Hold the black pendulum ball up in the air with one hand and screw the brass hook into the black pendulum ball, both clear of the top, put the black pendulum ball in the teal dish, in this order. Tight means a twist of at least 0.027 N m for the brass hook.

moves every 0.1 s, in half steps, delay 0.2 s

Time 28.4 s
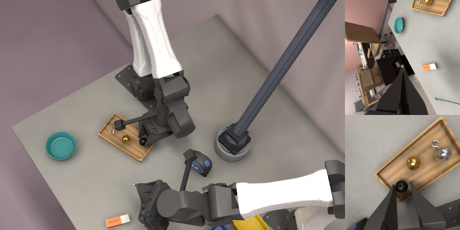C563 R502833395484599497446494584031 L502792349425560529553580470001

hold
R502502500500500498497
hold
hold
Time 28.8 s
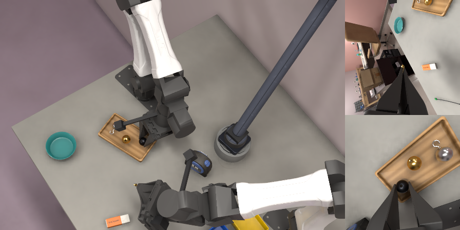C563 R502833395484599497446494584025 L502792349425560529553580470001

R502502498500498498496
R502504498500498498509
R500504498
R499504496500500498509
R497504495500500498509
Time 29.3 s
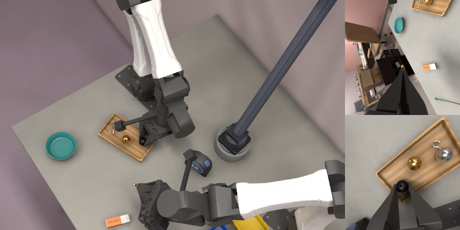C563 R502833395484599497446494584025 L502792349425560529553580470001

R497504495500500498509
R497504495500498498509
R495506495500498498509
R495506495500498498509
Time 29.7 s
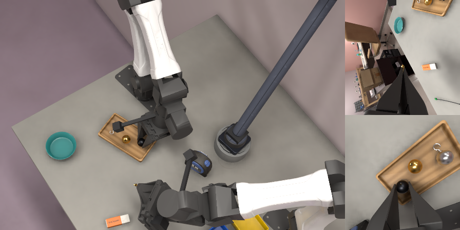C563 R501834394484599497446494584025 L502792349425560529553580470001

R497504495
R497504495500500498509
R499504496500500498509
R500504498500498500509
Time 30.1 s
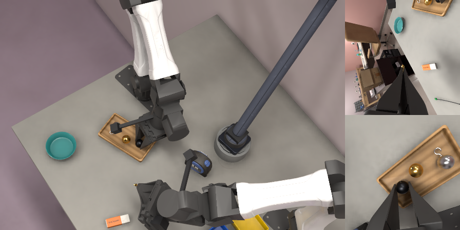C563 R500834394484599497446494584025 L502792349425560529553580470001

hold
hold
R502502500500500498500
hold
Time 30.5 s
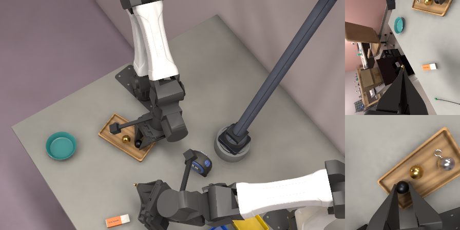C563 R499834393483599497446494584025 L502792349425560529553580470001

hold
R502494500500500498492
R502482500
R502466500499506496500
R500454500497516493500
R498454500496540489500
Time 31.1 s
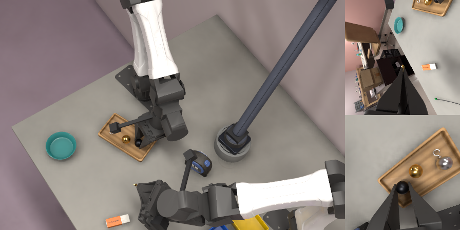C563 R499832393484599497446494584024 L502792349425560529553580470001

R494460499493564484500
R492468499492584478500
R494474499490598474500
R496478497493600472500
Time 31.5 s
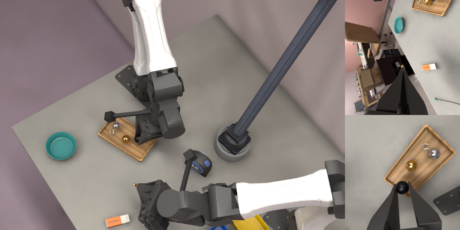C563 R499824393491600497473500596024 L502792349425560529553580470001

R501480496495598473500
R505482493499598471500
R510482492503600470500
R513480486506604468500
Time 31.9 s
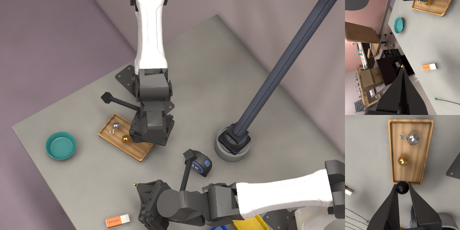C563 R499820393507600494537503593024 L502792349425560529553580470001

R515478482507602469500
R516478476512602466500
R517476473516600464500
R516476466519600463500
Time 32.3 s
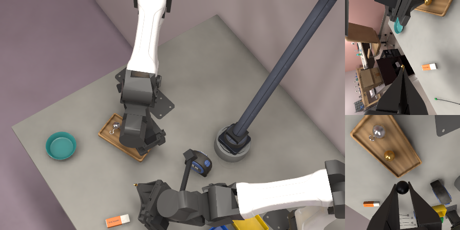C563 R501817390521597489586487550024 L502792349425560529553580470001

R513474460521598461500
R510472453526598458500
R507470446530598455500
R502472441533594453500
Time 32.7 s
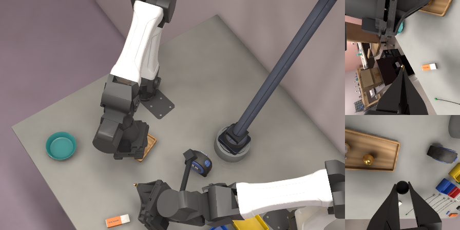C563 R504812384535592483592463485024 L502792349425560529553580470001

R497474438535592453500
R489478437535586453500
R480480438537582452500
R473484436539580450500
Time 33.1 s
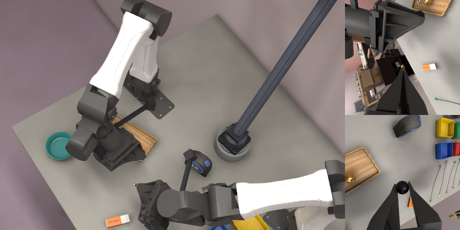C563 R503807373548585477552451430024 L502792349425560529553580470001

R465486433544580447500
R459490434546576445500
R460494436544570447500
R475490447534554457500
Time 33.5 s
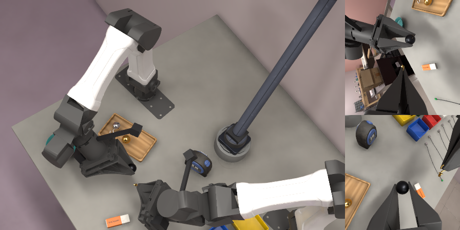C563 R498805362559575470493467406024 L502792349425560529553580470001

R493482458524538470500
R509478471511520482500
R516480480504510490500
R512484490
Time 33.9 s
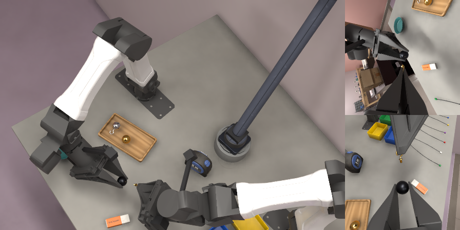C563 R494803353566567465458493409024 L502792349425560529553580470001

hold
R505492497
L498498500
hold
L498498502500500500500
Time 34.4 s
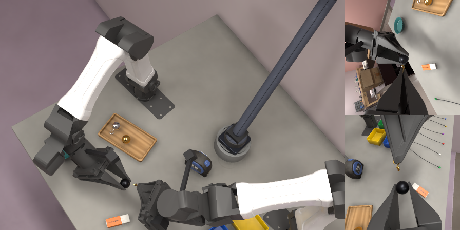C563 R496802351566566464456495410024 L502792349425560529553580470001

L498500502504496499500
L496504501509492497500
L493510503515486495500
L489512502521482496500
L489514502521482496500
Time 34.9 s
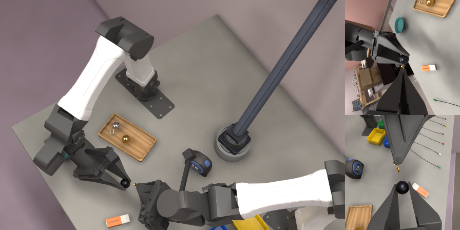C563 R496802351566566464456495410024 L501792349425560529554580475001

L489512504515486497500
L489508504509492497500
L491504503
L494504501
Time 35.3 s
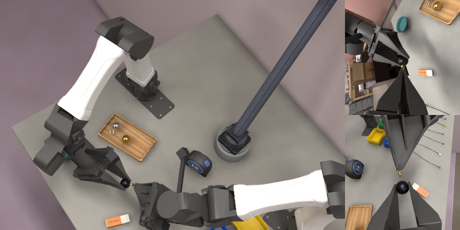C563 R496802351566566464456495410024 L500795350424559528559580489001

hold
L496500499500498502500
hold
hold
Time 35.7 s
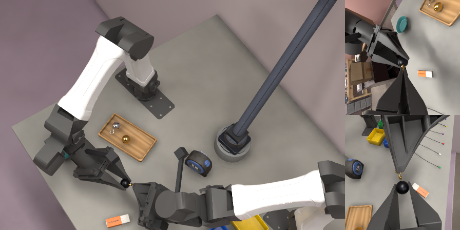C563 R496802351566566464456495410024 L499795350425559528559580490001

hold
L496500499
L494502501500500500500
L493504503500500498500
L491502503
L494502501
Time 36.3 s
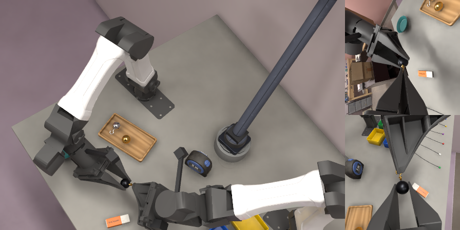C563 R496802351566566464456495410024 L499796350424559528559580490001

hold
R502494498499500496500
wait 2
R503492496 L496500499469524515500
L496500501436550527500
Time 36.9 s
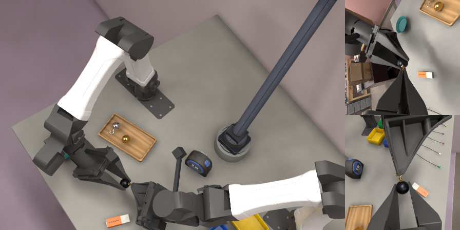C563 R495802351566566464456495410024 L498796351425560528560580490001

L496498501415566536500
L498500502408570537500
R505492497 L498500502410570537500
L498500502408570537500
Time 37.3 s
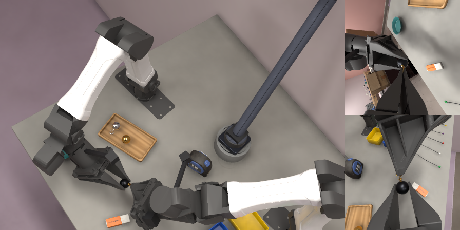C563 R495802351566566465456496410024 L498796351424558528541577451001

L497500504411570535500
L497502504409570535500
L500502502409570535500
L500502502411570535500
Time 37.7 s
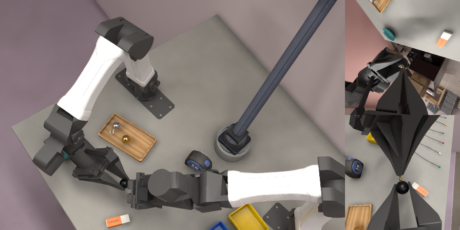C563 R495802351566567465456495410024 L498796351423557529492537407001

L502502502411570535500
L502502502408572537500
L502502500408570537500
L502504500408570537500
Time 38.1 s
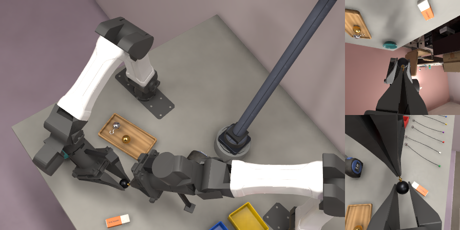C563 R495802351565567465457495410024 L498796352424557531448475418001

L502504500411570535500
L502504502415566534500
L502502500441544522500
L500502500472520509500
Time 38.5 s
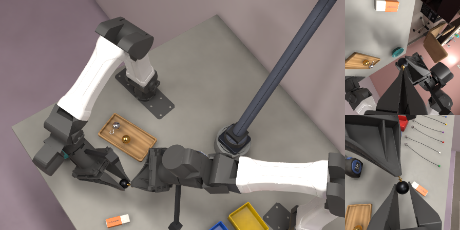C563 R495802351565567465457495410024 L498796352424557532435428477001

hold
hold
L502500498
L504498499498502502525
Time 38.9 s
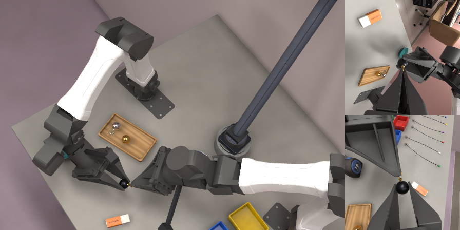C563 R495802351565567465457495410024 L498796352425558532441420508001

hold
L502500498500500500500
L500498498500500500500
L500498500504496499500
L500498500533476487500
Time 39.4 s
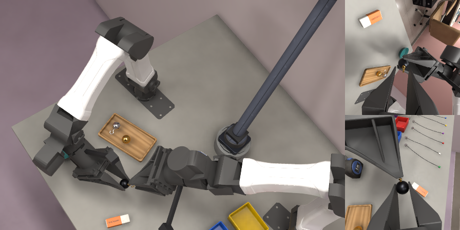C563 R495802351566566465457495410024 L498796352425558532441420509026

L500500500564450473500
L502502502583436464500
L502502500590430461500
L502502500590430461500
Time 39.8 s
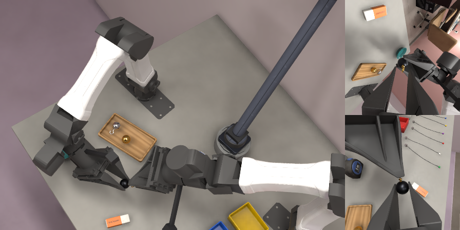C563 R495802351566566465456495410024 L498796352425557532436424485026

L502502500590430461500
L502504500590430461500
L502502500590430461500
L500502500590432461500
